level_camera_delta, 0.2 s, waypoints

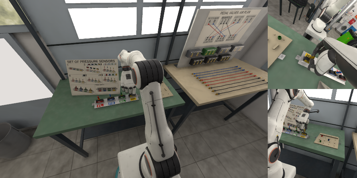R -16 579 546, 2 100 1, 18 1 -98, 0, tips 25 51 154, 26 81 156, 9 64 89, -14 61 79, -31 59 72. Base. Camera 1492, 0 70 72, 100 0 0

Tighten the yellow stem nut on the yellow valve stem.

R499501501499537503501t500499500i500501500m500500500r500500500l501500501 B500500500
